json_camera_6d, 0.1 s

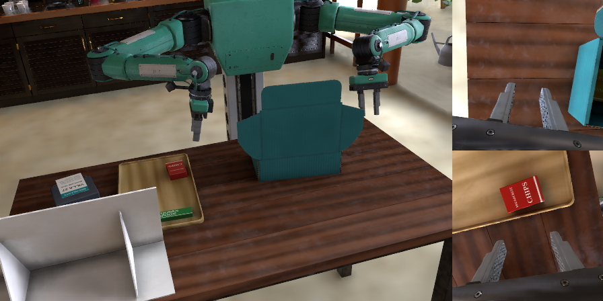R -98 -57 1388, -13 89 44, -14 -46 88, 63. L 468 -126 1416, 9 98 15, -99 10 -4, 35. Base. Camera 749, -7 -88 -48
{"right": {"position": [-0.098, -0.057, 1.388], "rotation": [-0.982, -0.053, -0.183, -0.139, -0.459, 0.878], "gripper": 0.063}, "left": {"position": [0.468, -0.126, 1.416], "rotation": [0.057, 0.144, -0.988, -0.994, 0.101, -0.043], "gripper": 0.035}, "base": [0.000, 0.000, 0.000]}

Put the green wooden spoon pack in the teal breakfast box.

{"right": {"position": [-0.131, -0.026, 1.349], "rotation": [-0.981, -0.049, -0.190, -0.147, -0.458, 0.877], "gripper": 0.060}, "left": {"position": [0.468, -0.126, 1.416], "rotation": [0.058, 0.146, -0.988, -0.994, 0.101, -0.043], "gripper": 0.035}, "base": [0.000, 0.000, 0.000]}
